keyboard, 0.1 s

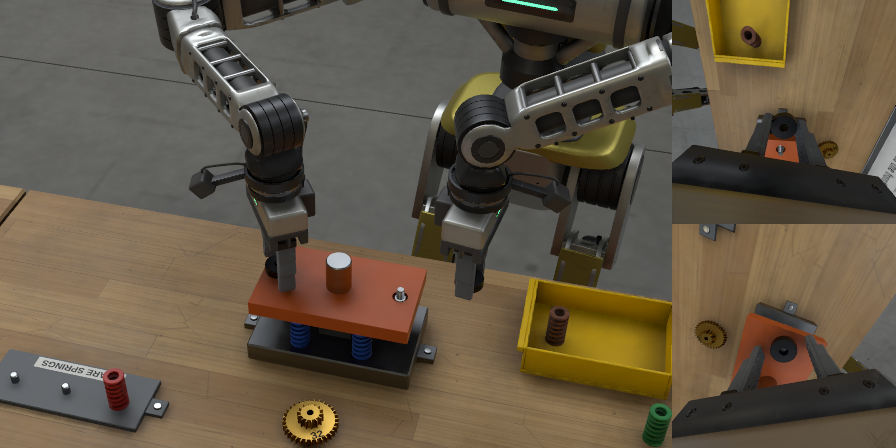R -76 856 947, 0 100 0, -32 0 95, 58. L 153 822 884, 0 100 0, -40 0 -92, 33. Base. Camera 972, 0 64 77, 100 1 0

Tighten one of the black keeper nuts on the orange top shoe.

R> q12 L> x10
